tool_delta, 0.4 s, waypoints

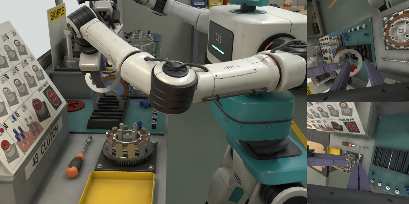R -159 299 1130, -3 87 -50, 4 50 87, 1. L -157 331 1035, 3 74 68, -4 68 -73, 47. Base. Camera 549, 0 37 93, 100 0 0

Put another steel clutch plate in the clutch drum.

R496487520527499501499 L496494499504499500500
